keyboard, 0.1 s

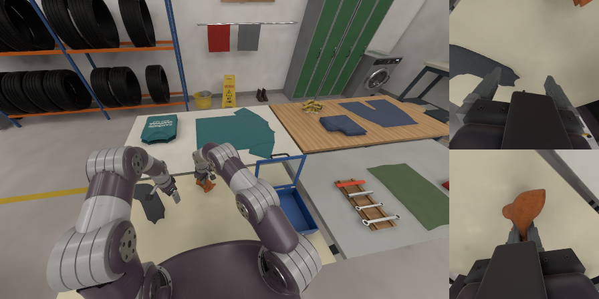R -118 771 494, 1 100 0, 58 0 81, 17. L -277 716 375, 0 100 0, 81 1 -58, 94. Base. Camera 1652, 0 71 70, 100 0 0

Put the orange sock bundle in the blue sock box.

R> r21 x8
